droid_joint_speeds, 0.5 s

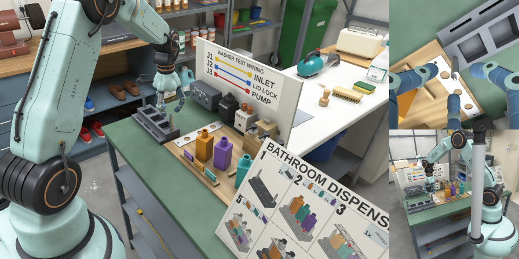R joints -15 27 96 -1 53 0, 497 132 139, -1 0 -100, 96 27 -1, 45, tips 0 -31 147, 27 15 147, -26 15 147. Torso joints 319. Base. Camera -121 -491 679, 63 51 -59, 63 -78 1

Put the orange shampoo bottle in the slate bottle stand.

[0.18, -0.13, 0.14, 0.02, -0.02, -0.84, 0.74, 0.000, 0.005, 0.001, 0.000, 0.001, 0.003, 0.000, 0.001, 0.003, 0.000, 0.000, 0.000, 0.000]
